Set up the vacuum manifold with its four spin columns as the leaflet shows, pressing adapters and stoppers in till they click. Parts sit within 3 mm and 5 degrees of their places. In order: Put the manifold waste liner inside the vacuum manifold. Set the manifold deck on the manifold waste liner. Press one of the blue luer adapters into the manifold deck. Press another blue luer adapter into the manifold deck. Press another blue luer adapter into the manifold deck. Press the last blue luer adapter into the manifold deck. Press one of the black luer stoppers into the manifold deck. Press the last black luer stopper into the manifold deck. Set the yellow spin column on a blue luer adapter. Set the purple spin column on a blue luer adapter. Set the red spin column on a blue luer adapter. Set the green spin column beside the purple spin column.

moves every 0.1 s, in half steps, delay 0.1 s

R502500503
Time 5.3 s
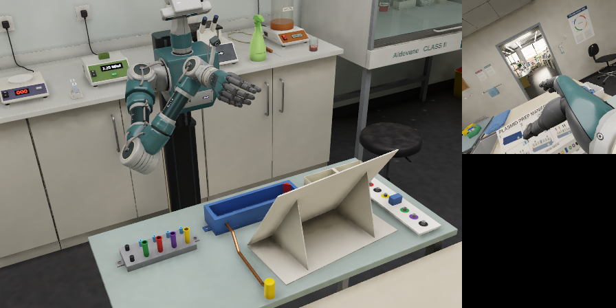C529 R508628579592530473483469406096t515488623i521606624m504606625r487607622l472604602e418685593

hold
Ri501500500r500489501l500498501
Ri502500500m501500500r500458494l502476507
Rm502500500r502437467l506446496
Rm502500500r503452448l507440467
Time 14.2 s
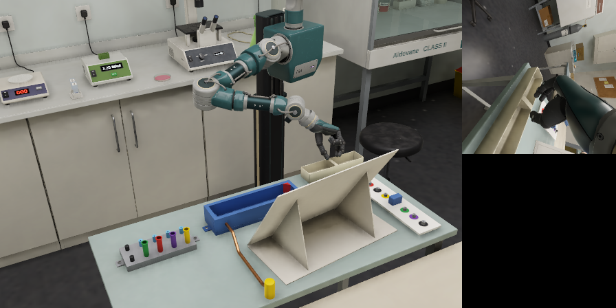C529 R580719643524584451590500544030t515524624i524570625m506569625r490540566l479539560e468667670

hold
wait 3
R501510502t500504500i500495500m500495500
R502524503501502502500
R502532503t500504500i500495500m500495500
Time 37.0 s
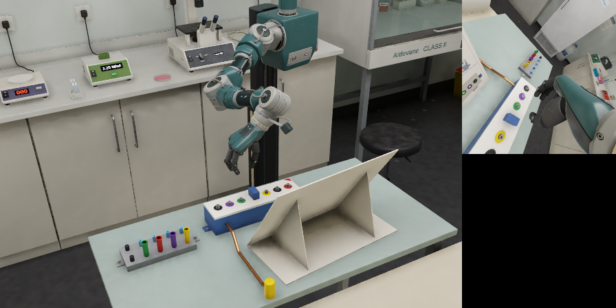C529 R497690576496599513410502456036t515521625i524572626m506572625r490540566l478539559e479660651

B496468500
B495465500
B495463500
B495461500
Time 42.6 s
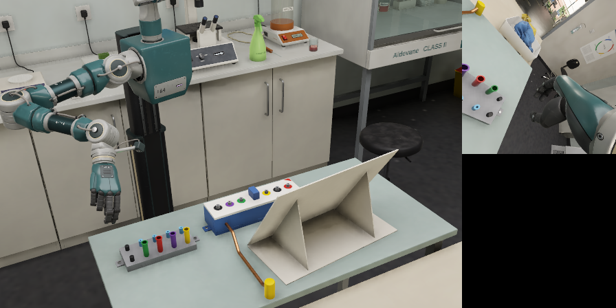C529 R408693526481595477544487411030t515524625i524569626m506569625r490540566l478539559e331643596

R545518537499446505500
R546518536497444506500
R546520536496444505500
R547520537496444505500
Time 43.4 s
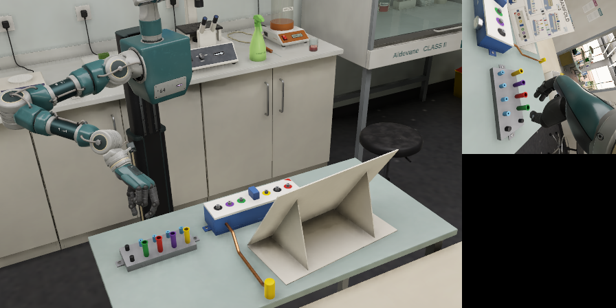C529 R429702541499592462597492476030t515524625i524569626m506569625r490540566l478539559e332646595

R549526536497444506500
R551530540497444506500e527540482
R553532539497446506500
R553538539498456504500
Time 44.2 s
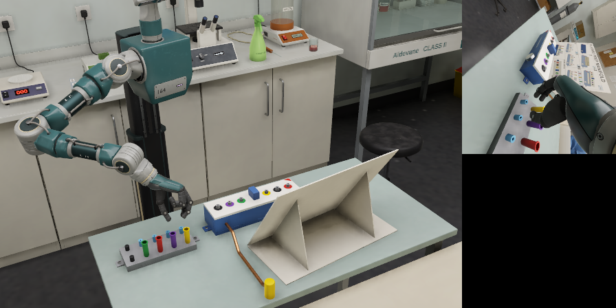C529 R449716554515591462594499534030t515524625i524569626m506569625r490540566l478539559e343663589

R503508505500500500500
R499500503
hold
hold
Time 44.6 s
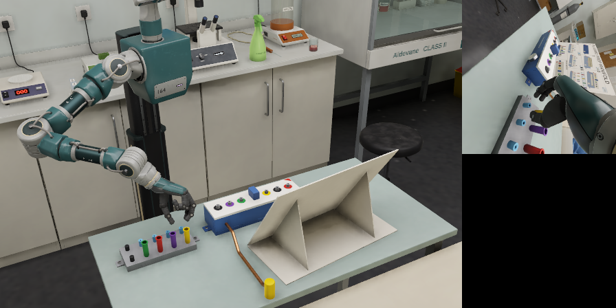C529 R450719555515591462594499535030t515524625i524569626m506569625r490540566l478539559e344665589

R502520499t500506500i500494500m500495500
R502542496501500502500
R503544498t500505500i500494500m500495500
R503528501t500505500i500494500m500495500
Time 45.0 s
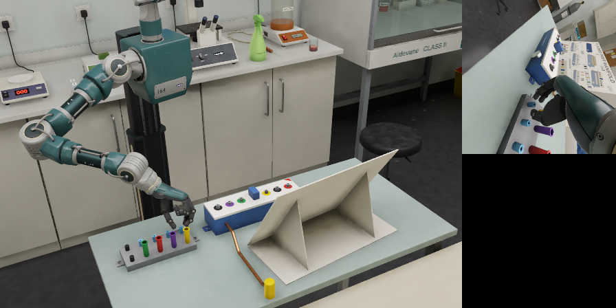C529 R450726554514592463594499535019t515530625i524563626m506564625r490540566l478539559e346668589

R500512504t500504500i500494500m500495500
R500504504t500505500i499494500m500495500
Rt500505500i499494500m500495500
R501500502t500505500i500494500m500495500
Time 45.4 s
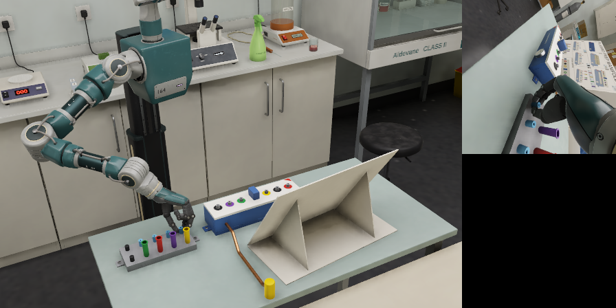C529 R450727554515592463594499535009t515534625i524557626m506559626r490540566l478539559e346668590

Rt500502499i500498499m500499499
Rt500506498i499497498m500498498r500500499
Rt501511496i499495497m500496497r500500497l500501498
Rt501509497i499496498m500496498l501500497
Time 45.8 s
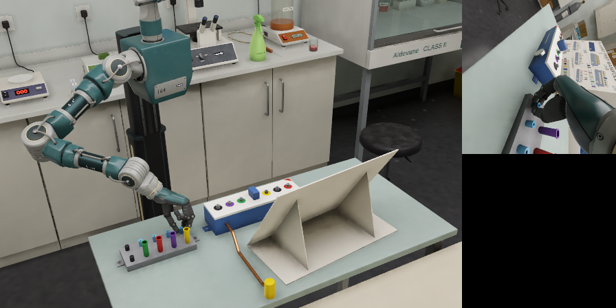C529 R450727554514592463594499535006t515535625i524555626m506558625r490540566l478539559e346668590

Rr500500497l501501497
Ri499496499r500500497l501501498
Rr500500497l500500498
Rt500507498r500500497l500500498
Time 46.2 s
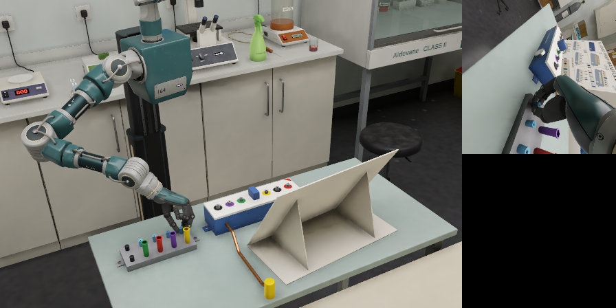C529 R450727554514592463594499535005t516536624i524555625m506558625r490540561l479540555e346668590

hold
R502500503r500501497l500501498
hold
hold
R501484502r499501499l500501499
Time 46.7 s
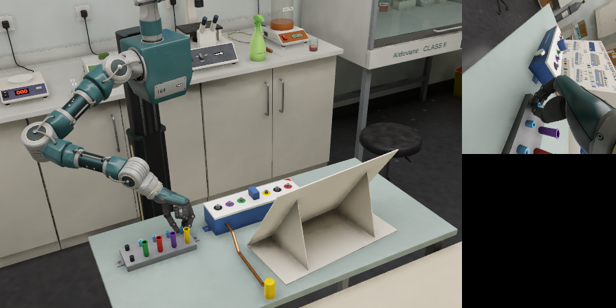C529 R450727554514592463594499535005t515536624i524555625m506558625r490541558l479541553e346669590

R505466504
R523446512501500502500
R545438522506496503500r500501499
R570436533509494504500
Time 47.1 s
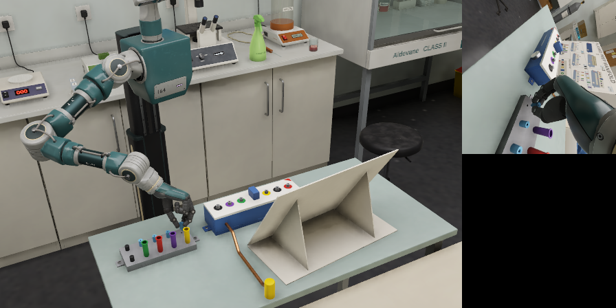C529 R453720555514592464594500535005t515536624i524555625m506558625r490542557l478542552e349668587

R586438540511494503500
R596446546512494505500
R597454547512492505500
R593468545511492503500
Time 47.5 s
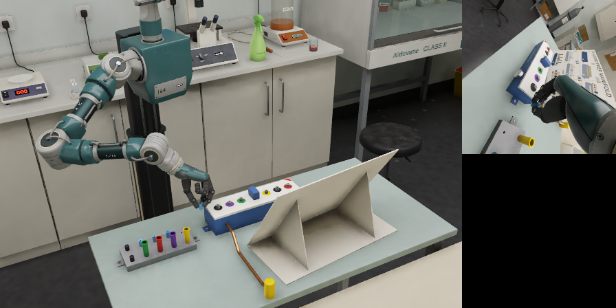C529 R468709562513595471592499539005t515536624i524555625m506558625r490542557l478542552e362672582

R583480539510494501500
R562498531
R538512522
R517512513500500500500
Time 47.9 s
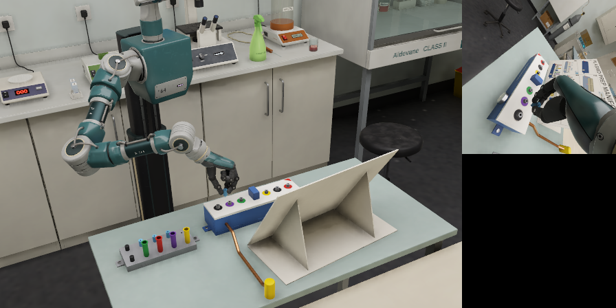C529 R487706571512597478590498543005t515536624i524555625m506558625r490542557l478542552e381677579

hold
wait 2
R501500502
hold
hold
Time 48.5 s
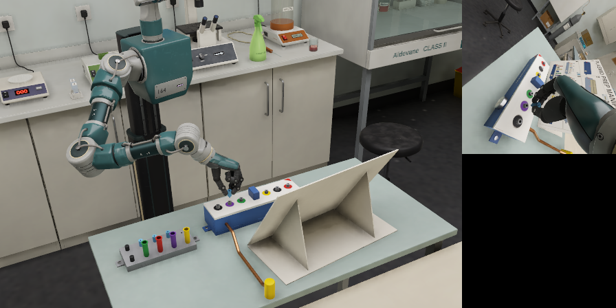C529 R488707572512597478590498543005t515536624i524555625m506558625r490542557l478542552e382677579

hold
R500510504
R499520505e494502501
R499522505
R499514503
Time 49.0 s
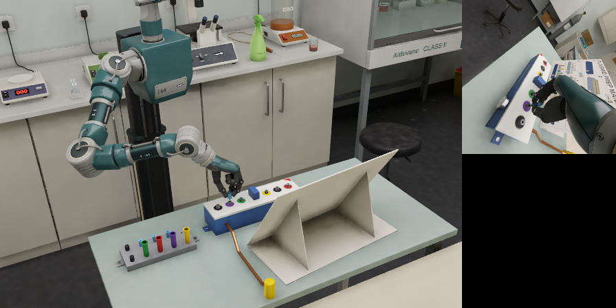C529 R488710572512597478590498543005t515536624i524555625m506558625r490542557l478542552e382678579

R500512504497500499500
R500512504495500499500
R499510505494500497500t501509498
R499506505494500497500t502510497i499496499m500496499
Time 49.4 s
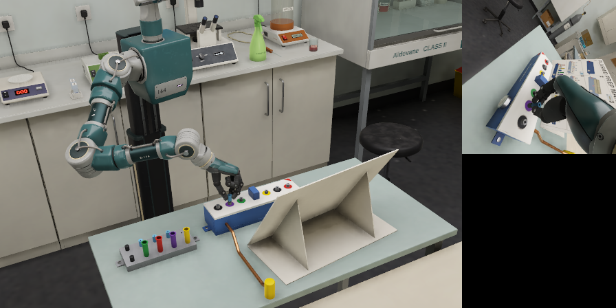C529 R488712572513596476590498543005t515536624i524554625m506558625r490542557l478542552e381679580

Rt502511496i499495498m500495498r500501499l500500499
hold
Rm499494498
R499504503
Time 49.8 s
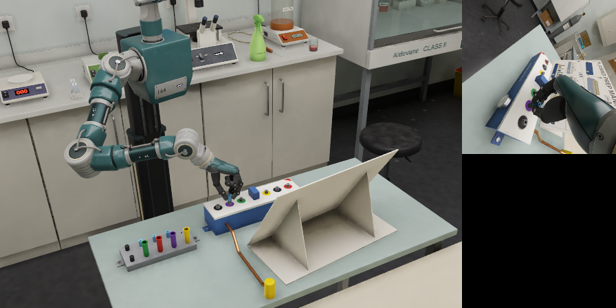C529 R488712573514595474590498543004t516537624i524554625m506558625r490543556l478542551e380679580

hold
R499508503
R499512503
R498516501
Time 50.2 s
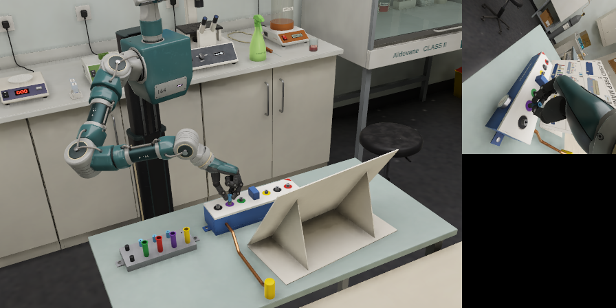C529 R488712573515595474590498543004t516537624i524554625m506557625r490543556l478542551e380679580

R498518501
R498520501
R499518503
R499516503
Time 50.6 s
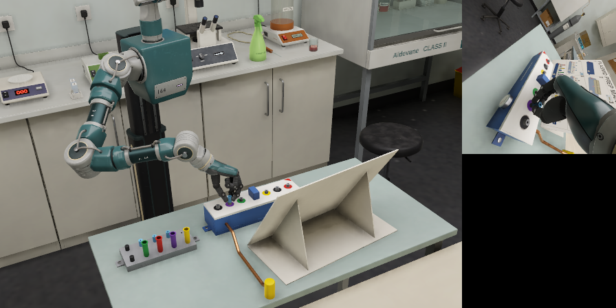C529 R487714573515595474590498543003t515537624i524553625m506557625r490543556l478542551e379680581

hold
R501506502
R501500502
R501500502
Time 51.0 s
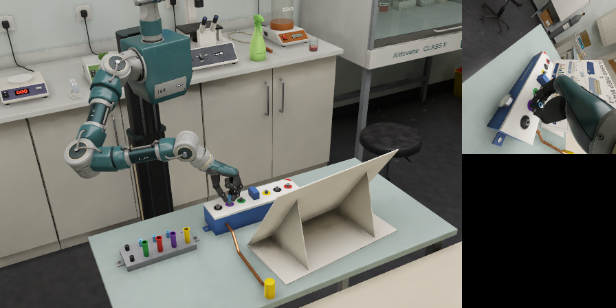C529 R487713573514595474590498543003t516537624i524553625m506557625r490543556l478542551e380680581

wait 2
R499500503t500505499i499498500m500497499
R499498503t500499500i500499500m500499500
R501496502i500501500m500501500
R501492502t500499500i500502500m500502500
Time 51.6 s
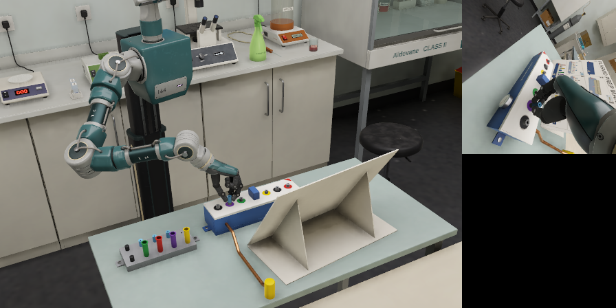C529 R487713573514596474590498543006t516535624i524554625m506558626r490543556l478542551e380679581

R498476501t500498500i500503500m500502500
R490460499497500499500t500498500m500503500
R461460485496502500500t500491500i501514500m500508499r500498504l501499503
R432472470495506499500t500491500i499513499m500509499r500499503l500499503
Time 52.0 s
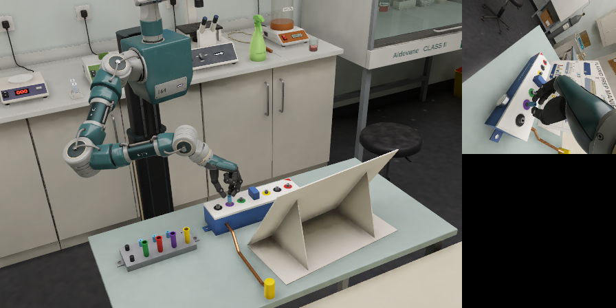C529 R484707571514595473591499542015t516531624i525560626m506563625r490542557l478542551e377676579

R411492462495506499500i499509500m500507500r500498507l501498506
R405506461495506499500r500499505l500499503
R407518459493506500500r500500504l500500503
R409524458493506500500r500500502l500500502
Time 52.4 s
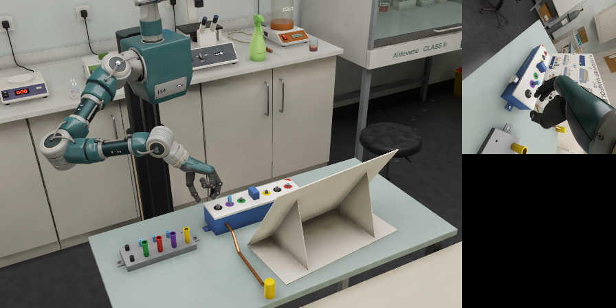C529 R467707563514594469592499538030t515525624i524570625m506569625r490541563l478540556e362672582

R410532460495504499500m501500500r500500502
R411536462495504499500
R423542467495504499500r500499501l501500501
R437542472
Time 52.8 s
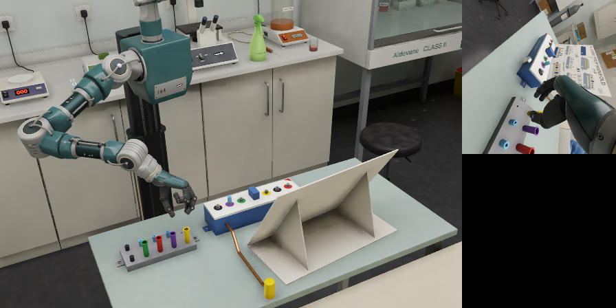C529 R449714553514592464594499535030t515524624i524569626m507569625r490541565l478540558e346664588

R459540482497502499500r500500501
R476534491l500499501
R490520499
hold
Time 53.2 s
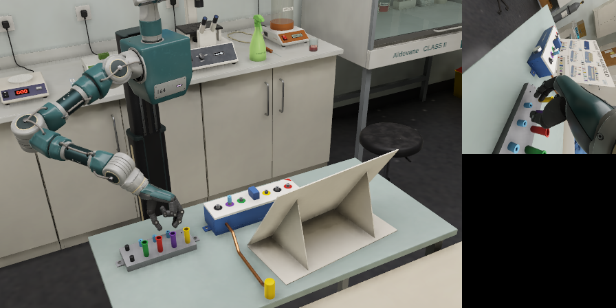C529 R441722549514592462594499534030t515524624i524569626m507569625r490540566l479539560e340661591

hold
hold
R501500502
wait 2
R500498504
R500500504t500501501i500497500m500497500
R501510502t500504501i500494500m500495500
R501522502501500502500t500504500i500494500m500495500
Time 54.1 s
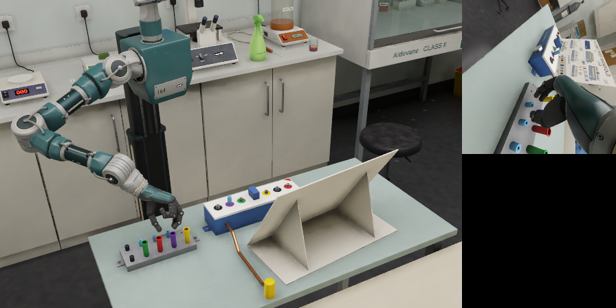C529 R441722549514592462594500534029t515525624i524569626m507569625r490540566l479539560e340661591

R501526502t500506500i500494500m500495500
R501522502t500505500i500494500m500495500
Rt500505500i500494500m500495500
Rt499505500i500494500m500495500
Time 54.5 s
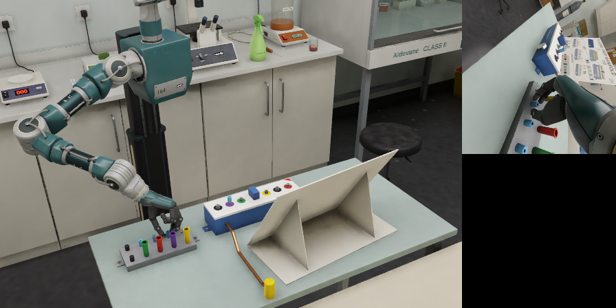C529 R441727549514592463594500534014t516531625i524560626m507561625r490540566l479539560e341664591

Rt499505500i500494500m500495500
Rt500505500i500497500m500495500
R499500503t500503499i499497499m500499499
Rt501507497i499496498m499497498r500500499l500500499
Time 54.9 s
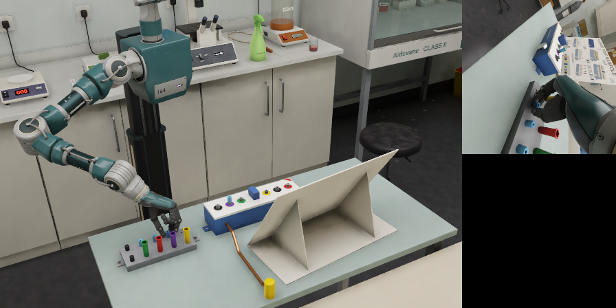C529 R441727549514592463594500534007t515534625i524556626m507557626r490540566l479539560e341664591

Rt501512496i498493497m499495497r500500497l501500497
Rt501513496
R501496502r500500497l501501497
R501484502t501511497r500500497l501500497
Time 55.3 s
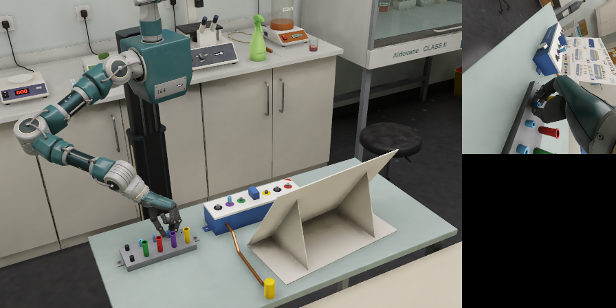C529 R441727549514592463594500534005t515536624i524555626m506557625r490540564l479539557e341663591

R505466504r500500497l500500498
R515444510500492500500r500500497l500500498
R532430519504480502500
R556430528506468503500t502511496r500501497l500501498e543510470
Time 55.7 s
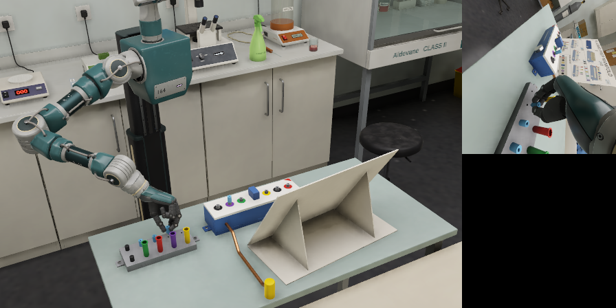C529 R442721550514592463593500536005t515536624i524555626m506557625r490540560l479539554e341662591

R580436537507458505500e572528460
R592446543507452505500
R599456546509450507500r499501498l500501499
R599468546509452507500
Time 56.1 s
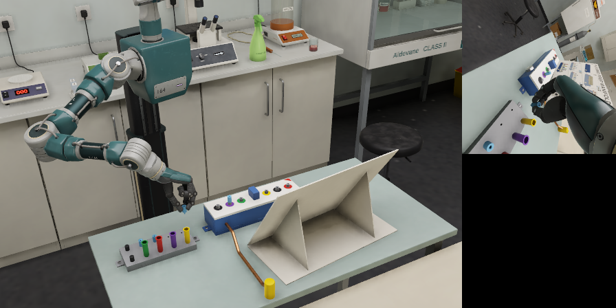C529 R456708557520594472580501560005t515536624i524556626m506557625r490541558l479540552e354667584

R602476547507452505500
R603484549507452505500r500502499l500501499
R603492549507454505500
R596504546505462504500
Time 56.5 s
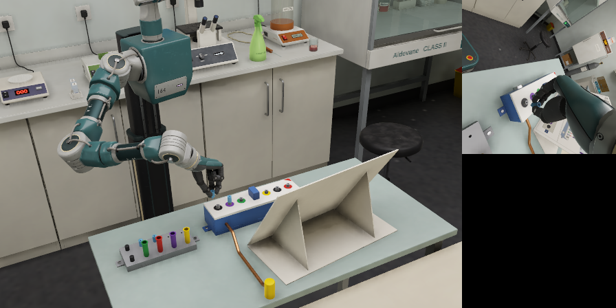C529 R480703568524596488550499587005t515536624i524556626m506557625r490543556l478542551e388672576

R583516539505472504500e602500500
R556524528501484502500
R531528517500494500500
R511520510
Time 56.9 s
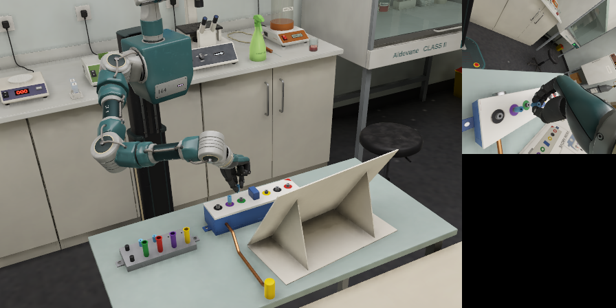C529 R495706575523597494534498594005t515536624i524556626m506557625r490543556l478542551e402673577

hold
hold
hold
hold
hold
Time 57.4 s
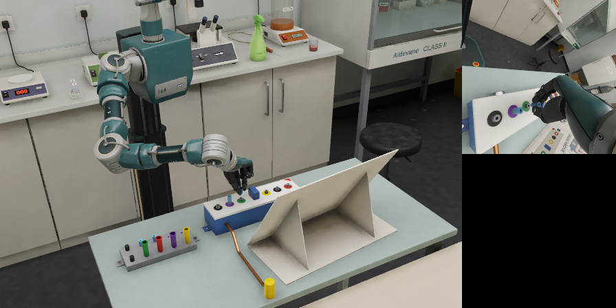C529 R496708576523597494534498594005t515536624i524556626m506557625r490543556l478542551e404674577

hold
R504506502
R505512501
R504514502t501510497i499492497
R501512502
R498512504498500497500
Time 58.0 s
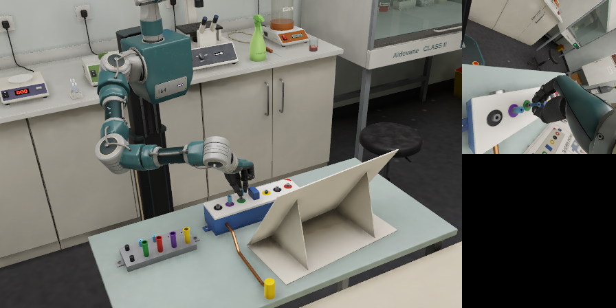C529 R497711576523597494534497594005t515536624i524555626m506557625r490543556l478542551e404675578

R496512505496500493500
R496510505495500491500
R498508504495500491500
R499506503
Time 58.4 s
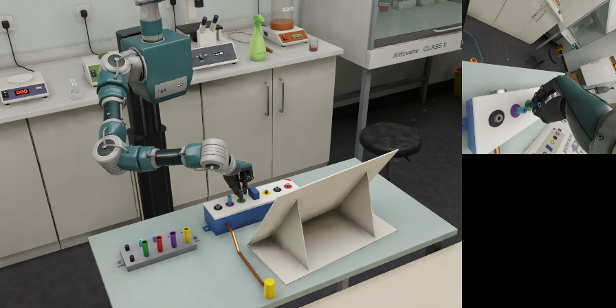C529 R497712576527596492534498594004t514536624i525554625m506556625r490543556l478542551e402676578

hold
hold
R499508503
R499512503
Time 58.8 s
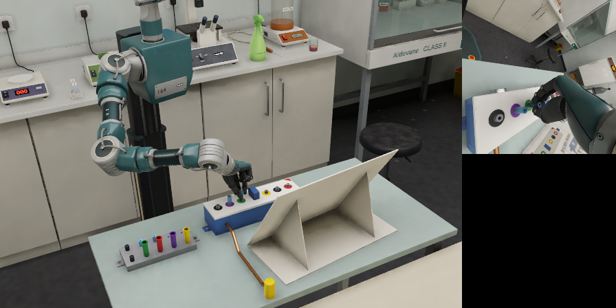C529 R497712576529595491534498594004t514536624i525554625m506556625r490543556l478542551e401677579

R501516502
R500518500
R500520500t504511497i498495498m500495498
R501520502
